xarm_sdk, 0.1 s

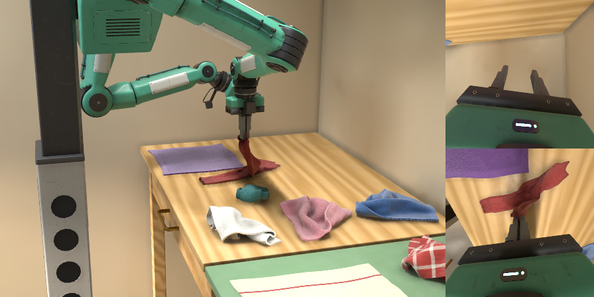R 439 114 283, 0 -2 -100, 99 13 -1, 3. L 543 305 348, 88 -5 -46, 17 96 22, 51. Base. Camera -136 -1748 846, 25 92 -30, 97 -26 0
right.set_servo_cartesian([438.6, 114.0, 282.5, -179.6, 1.0, 97.7])
right.set_gripper_position(24)
left.set_servo_cartesian([542.6, 304.6, 348.1, 154.5, 59.1, 147.9])
left.set_gripper_position(391)
base.move(0.0, 0.0, 0.0)

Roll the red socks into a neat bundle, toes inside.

right.set_servo_cartesian([420.1, 110.3, 264.7, -179.5, 1.0, 97.2])
right.set_gripper_position(29)
base.move(0.0, -0.1, 0.0)
